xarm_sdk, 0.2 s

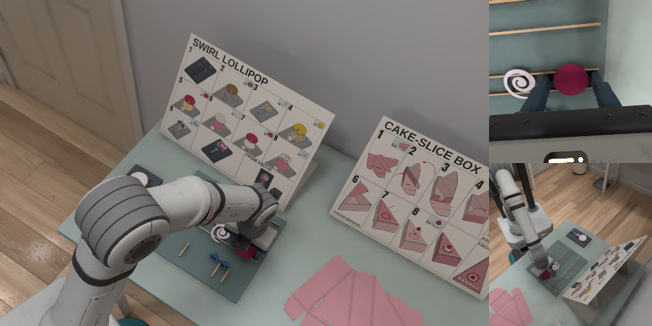R 502 -13 19, 0 0 -100, 31 -95 0, 60. Camera 150 -272 1053, 41 36 -84, 75 -65 9
arm.set_servo_cartesian([501.7, -13.4, 18.7, -179.9, 0.1, 17.8])
arm.set_gripper_position(460)

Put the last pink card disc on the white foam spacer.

arm.set_servo_cartesian([501.4, -13.4, 18.7, -180.0, 0.1, 17.8])
arm.set_gripper_position(372)
